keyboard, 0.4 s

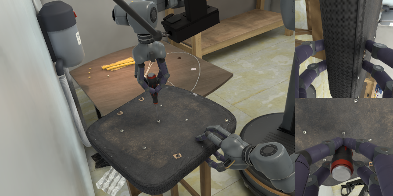R -45 504 854, 0 100 0, 97 0 25, 0, tips 23 -10 176, 22 8 174, -22 6 174, -22 -10 175. L 125 706 724, -55 42 72, -26 -91 33, 64, tips 23 46 175, 22 -37 175, -22 -36 175, -22 45 175. Camera 873, -7 54 84, 99 14 0

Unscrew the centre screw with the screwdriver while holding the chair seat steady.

R> q44 L> x15
